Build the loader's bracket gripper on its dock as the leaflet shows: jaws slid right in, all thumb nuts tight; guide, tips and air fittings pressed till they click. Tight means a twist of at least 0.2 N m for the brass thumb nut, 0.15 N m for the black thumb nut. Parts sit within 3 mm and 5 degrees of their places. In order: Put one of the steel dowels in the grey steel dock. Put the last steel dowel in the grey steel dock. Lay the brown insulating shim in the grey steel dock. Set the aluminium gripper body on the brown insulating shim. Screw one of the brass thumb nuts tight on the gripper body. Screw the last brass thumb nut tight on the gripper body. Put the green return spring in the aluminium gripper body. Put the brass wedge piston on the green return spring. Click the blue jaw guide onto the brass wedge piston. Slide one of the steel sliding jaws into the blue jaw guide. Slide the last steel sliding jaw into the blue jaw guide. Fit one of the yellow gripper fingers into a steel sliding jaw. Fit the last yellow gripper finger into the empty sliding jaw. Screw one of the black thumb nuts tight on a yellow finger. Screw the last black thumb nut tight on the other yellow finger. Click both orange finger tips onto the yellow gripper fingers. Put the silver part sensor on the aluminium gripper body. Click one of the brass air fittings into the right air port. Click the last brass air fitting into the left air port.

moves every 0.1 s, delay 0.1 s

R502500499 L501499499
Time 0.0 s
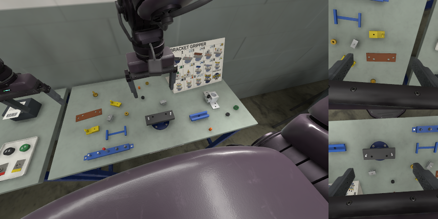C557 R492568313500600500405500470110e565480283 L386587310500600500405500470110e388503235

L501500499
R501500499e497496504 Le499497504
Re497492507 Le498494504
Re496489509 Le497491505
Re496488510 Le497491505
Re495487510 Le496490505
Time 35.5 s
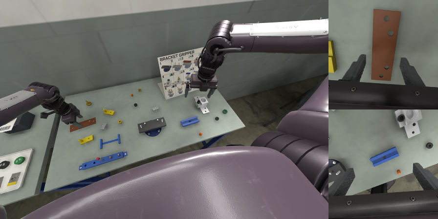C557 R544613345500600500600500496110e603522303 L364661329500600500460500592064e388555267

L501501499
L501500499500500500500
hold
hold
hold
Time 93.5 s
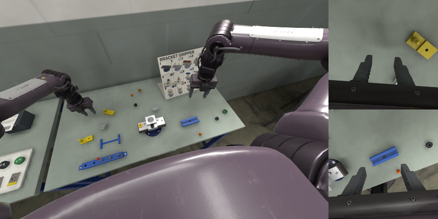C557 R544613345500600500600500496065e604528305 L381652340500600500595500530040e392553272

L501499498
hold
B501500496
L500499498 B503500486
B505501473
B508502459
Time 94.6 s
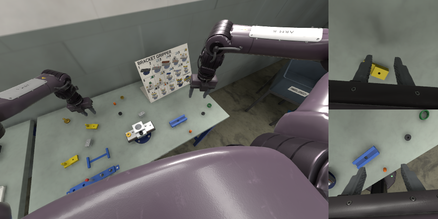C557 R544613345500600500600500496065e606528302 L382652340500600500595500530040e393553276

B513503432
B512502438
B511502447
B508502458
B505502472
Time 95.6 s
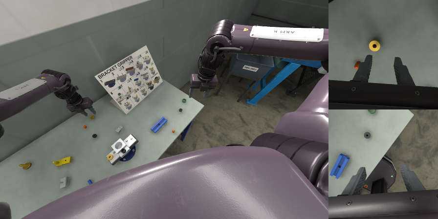C557 R544613345500600500600500496065e604528305 L381652340500600500595500530040e392553272

L501499499500499500500
L499500499500492500500
L498502499500483500500
L497504499500475500500
L496505499500470500500
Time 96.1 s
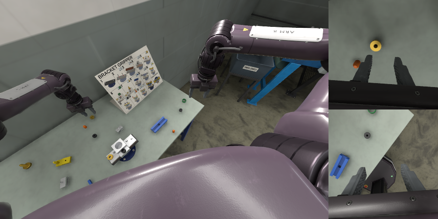C557 R544613345500600500600500496065e604528305 L380653340500600500586500552040e393555272

L495505500500468500500
L495505500500468500500
L496505500500467500500
L496505499500467500500
L496505500500468500500
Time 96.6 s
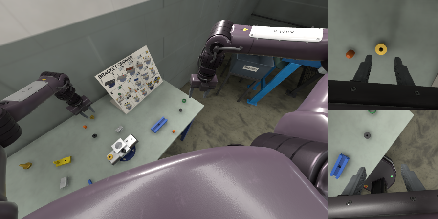C557 R544613345500600500600500496065e604528304 L378656341500600500544500590040e396560274

L496506499500469500500
L497506499500474501500
L498505498500480501500
L500503498501489500500
L500502497
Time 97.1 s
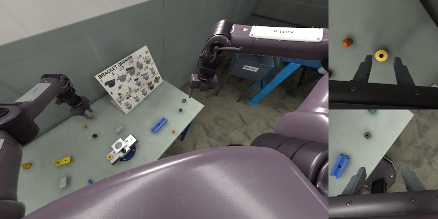C557 R544613345500600500600500496065e604528304 L376660342500600500497500600040e400564276

L500501497500500500500
hold
hold
hold
hold
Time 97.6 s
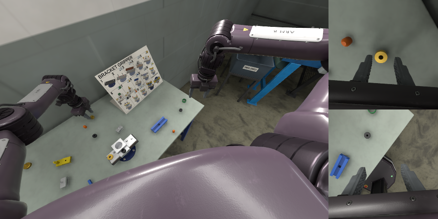C557 R544613345500600500600500496065e604528304 L375661342500600500496500600040e401565277

hold
L501498496
L502498495
hold
hold
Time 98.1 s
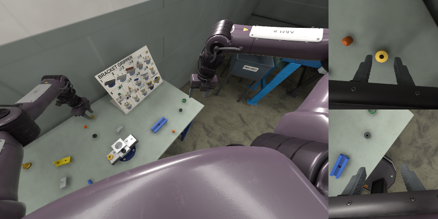C557 R544613345500600500600500496065e604528304 L376661342500600500496500600040e399565276

hold
L501504496
L501509495
L501511495
L501510496
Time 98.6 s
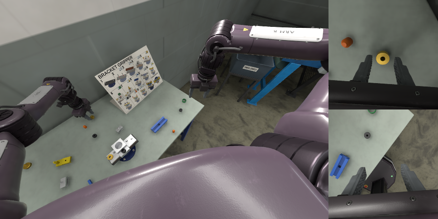C557 R544613345500600500600500496065e604528304 L376664341500600500496500600040e401567277

L501507497
L501503498
hold
L502499496
hold
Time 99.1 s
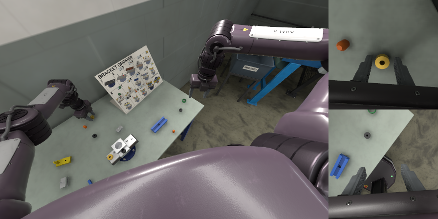C557 R544613345500600500600500496065e604528304 L375667341500600500496500600040e404568278

L501499496500500500460
hold
hold
hold
hold
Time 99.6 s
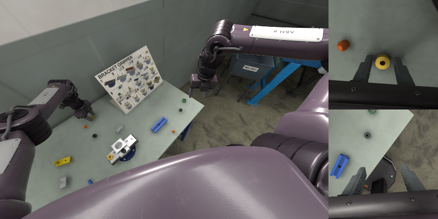C557 R544613345500600500600500496065e604528304 L375667341500600500496500600029e404569278

hold
hold
hold
L501497496
L502494496
L505486495500498500500
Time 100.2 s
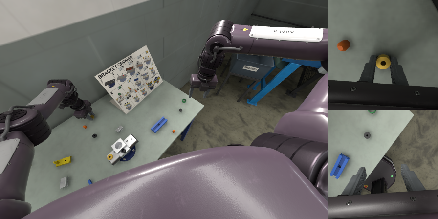C557 R544613345500600500600500496065e604528304 L376665341500600500496500600026e403568277

L510479492500495500500
L519477487500490500500
L530479482500485500500
L538483479500480499500
L542486478500478499500
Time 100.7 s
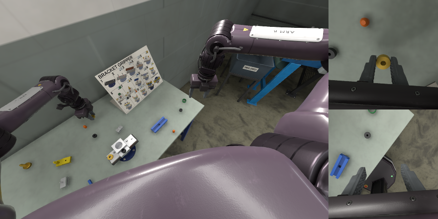C557 R544613345500600500600500496065e604528305 L390655333500600500468499595026e387564264

L544488478500477500500e490494488
L545488477500476499500e492484494
L545488477500476499500e495482498
L544489476499477499500e499482503
L544489476499477499500e501482505
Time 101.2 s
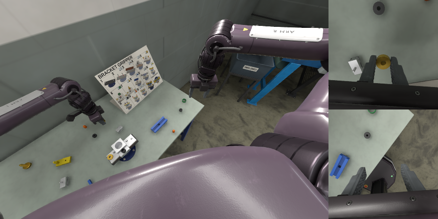C557 R544613345500600500600500496065e604528305 L412649322499600501434499575026e382556259

L544488477500476499500e504483509
L544488477500476500500e506484511
L543488477500476499500e508487513
L543489477499476499500e510487515
Re497498502 L543489477499477499500e514485518
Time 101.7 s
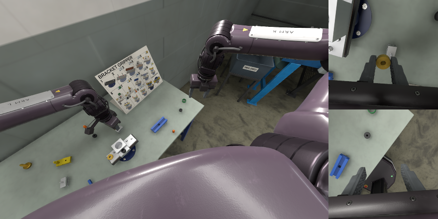C557 R544614345500600500600500496065e604528305 L438643309500600500406500533026e385548264

L540489478500478500500e515487518
L536490479500479500500e514495516
L529494483500483499500e512499513
L521498488500488499500e509502510
L511501493500494500500
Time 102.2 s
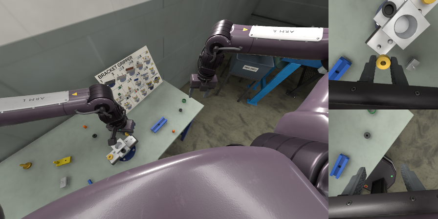C557 R544613345500600500600500496065e603528305 L454639301500600500400500504026e391545272

L503502498500498500500
L499502499
hold
hold
hold
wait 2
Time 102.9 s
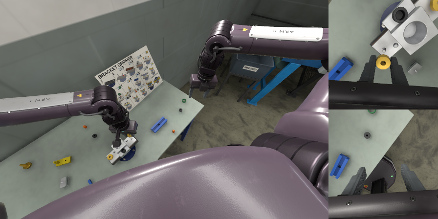C557 R544613345500600500600500496065e604528305 L455640300500600500400500502026e392546272

L498500500
L498500501
hold
hold
L500500496500505500500
L500501494500510499500
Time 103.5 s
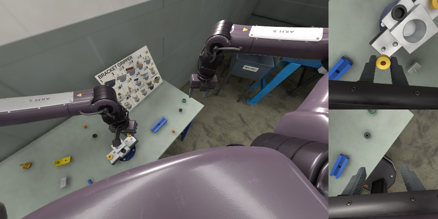C557 R544613345500600500600500496065e604528305 L455640301500600500400500503026e392546272

L500504494500512499500
L500508494500510500500
L499509496500506500500
L499509498
L500507499
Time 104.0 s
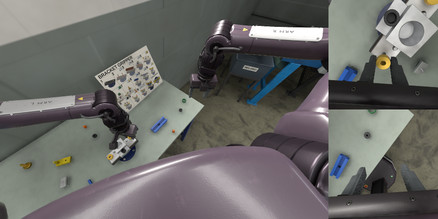C557 R544613345500600500600500496065e604528305 L455644299500600500402500520026e392548272

L500505499
L499504499
L499503499
L500504499
L500504498
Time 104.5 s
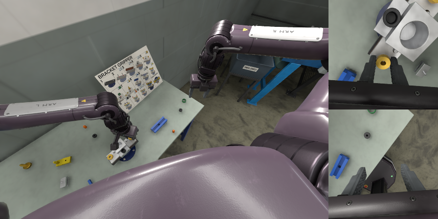C557 R544613345500600500600500496065e604528305 L455647299500600500402500520026e392549272

L500502499
hold
hold
L500502499500523500500e502495503
L500502499501547500500
L500502499501554500500
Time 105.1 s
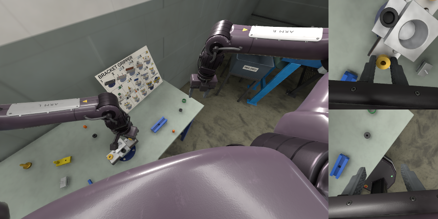C557 R544613345500600500600500496065e603528305 L455647299500600500415500552026e393547273

L500502499500555500500e506489505
L500502499500555500500
L500502499500555500500
L500501499500555500500e507489505
L500501499500555500500
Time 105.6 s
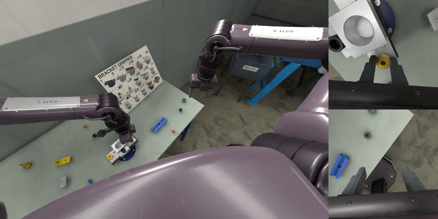C557 R544613345500600500600500496065e603528305 L455647299500600500491500600026e395541275

L500501499500555500500
L500501499500555500500e509487505
L500501499500555500500
L500501499500555500500
L500501499500555500500e503499502
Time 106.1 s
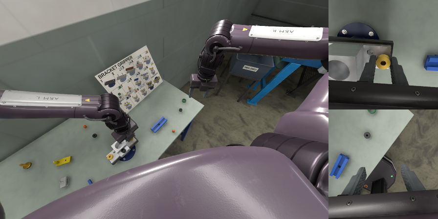C557 R544613345500600500600500496065e603528305 L455647299500600500588500548026e399534277

L500501499500554500500
L500501499500555500500e500503501
L500501499500555500500
L500501499500554500500e498503500
L500501499501555500500
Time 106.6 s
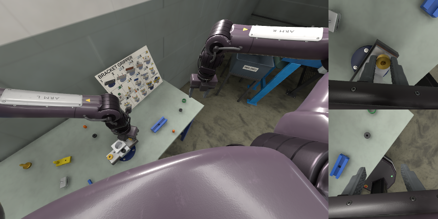C557 R544613345500600500600500496065e604528305 L455647299500600500591500458026e399535277

L500501499500555500500e501501501
L500501499500555500500e501502501
L500501499500555500500
L500501499500555500500e501501501
L500501499500554500500e499504500
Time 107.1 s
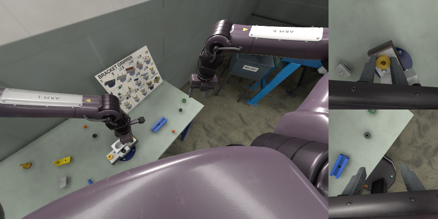C557 R544613345500600500600500496065e604528305 L455647299500600500509500400026e399534277

L500501499500550500500e496506499
L500501499500532500500
hold
hold
hold
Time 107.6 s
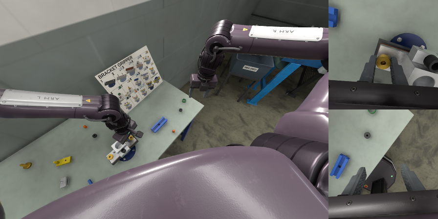C557 R544613345500600500600500496065e604528305 L455648299500600500452500412026e399535277

L500501499500500499510
L500501499500500500506
L500501499500500500500
hold
L499500498500487500500
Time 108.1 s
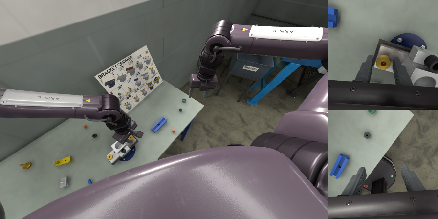C557 R544613345500600500600500496065e603528305 L455648299500600500454500411032e399535277

L499499498500465500500
L499499498501451500500
L500499499501447500500
L500500499500446500500
L499500499500445500500e496510498
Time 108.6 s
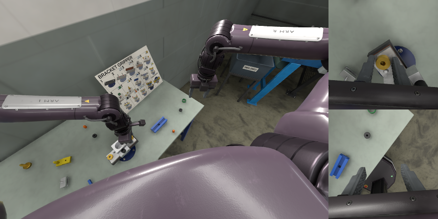C557 R544613345500600500600500496065e604528305 L455648299500600500545500411032e395542275

L499500499500445500500
L500499499500446500500
L500500498500446500500
L499500499501446500500
L499499499501446500500e497510497
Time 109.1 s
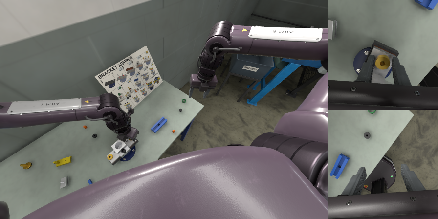C557 R544613345500600500600500496065e604528305 L455648299500600500599500484032e393549273

L499499498500446500500
L500500499500446500500
L500500499500446500500e499506499
L500500499500445500500e500498501
L499499499500445500500e501498501
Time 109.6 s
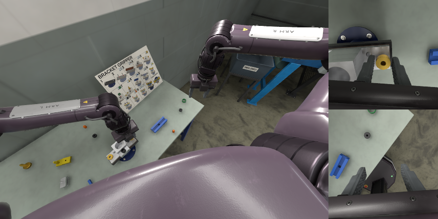C557 R544613345500600500600500496065e604528305 L455648299500600500555500584032e392551272

L500499499500446500500
L500500498500446500500e500497501
L499500498500446500500
L500499499500446500500e499504499
L500500499500445500500e499501500
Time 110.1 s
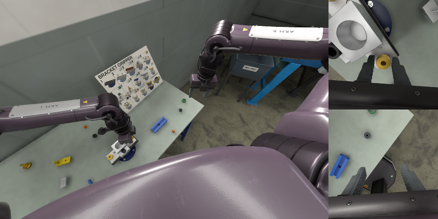C557 R544613345500600500600500496065e604528305 L455648299500600500465500594032e392552272

L499499500500445500500e500496501
L499499499500446500500
L500500498500446500500e499500500
L500500498500458500468e501495502
L500499499500480500500
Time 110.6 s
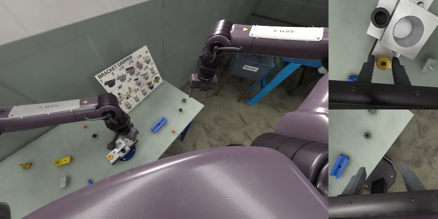C557 R544613345500600500600500496065e604528305 L455648299500600500403500524032e392551272

hold
L499500499
hold
hold
L500499499501513500500
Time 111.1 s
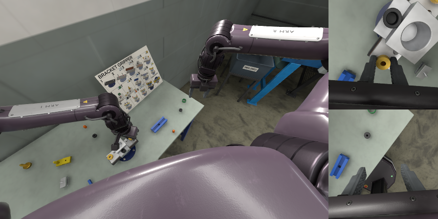C557 R544613345500600500600500496065e604528305 L455648299500600500402500520025e392551272

L500499499501535500500
L500499499500549500500e503490504
L500499499500554500500
L500499499500555500500e504487504
L500499499500554500500
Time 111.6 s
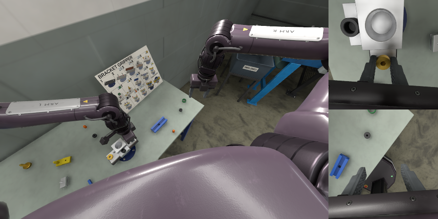C557 R544613345500600500600500496065e604528305 L455648299500600500462500592025e394546274

L500499499500554500500
L500499499500554500500e505488504
L500499499500554500500
L500499499500555500500
L500499499500555500500e505488503
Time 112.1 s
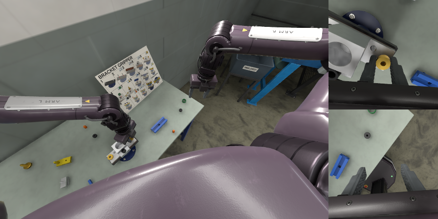C557 R544613345500600500600500496065e604528305 L455648299500600500561500579025e396540276

L500499499500554500500
L500499498500554500500e508486504
L500499498500554500500e506490503
L500499498500554500500e500498500
L500499498500554500500
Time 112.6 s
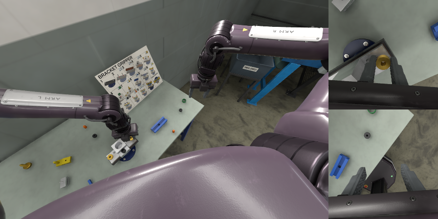C557 R544613345500600500600500496065e604528305 L455648299500600500599500488025e399535277

L500499499500555500500e499501500
L500499499500555500500
L500499499500554500500e499501500
L500499499500554500500
L500499499500554500500e500502500
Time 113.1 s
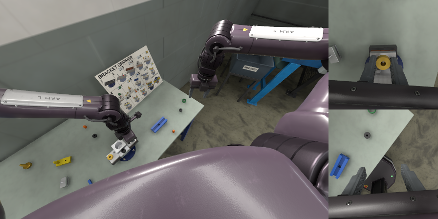C557 R544613345500600500600500496065e604528305 L455648299500600500539500408025e399534277

L500499499500554500500
L500499499500554500500e499500500
L500499499500555500500e499503500
L500499499500542500500
L500498499500520500500
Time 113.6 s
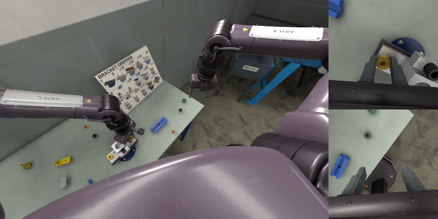C557 R544613345500600500600500496065e604528305 L455648299500600500453500412025e399534277

hold
hold
L500498499500500500510
L500498499500500500507
hold
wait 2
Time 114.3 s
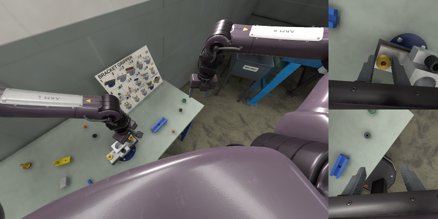C557 R544613345500600500600500496065e604528305 L455648299500600500451500413032e399534277

hold
L498500499500496500500
L498500498500476500500
L499500498500456500500
L500500499500448500500
